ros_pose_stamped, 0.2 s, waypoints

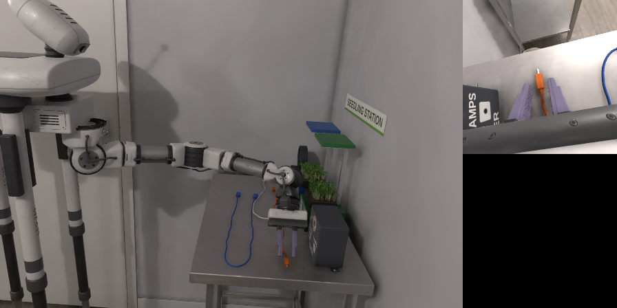R 870 -208 29, -4 -60 -80, -100 7 0, 27. Camera 657 -1081 612, 4 95 -32, 100 -2 5
pose: {position: {x: 0.8697, y: -0.2083, z: 0.0293}, orientation: {x: 0.648, y: -0.692, z: 0.217, w: 0.234}}
gripper: {position: 0.0268}

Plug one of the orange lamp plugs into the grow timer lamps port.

pose: {position: {x: 0.8689, y: -0.2165, z: 0.0183}, orientation: {x: 0.648, y: -0.692, z: 0.217, w: 0.233}}
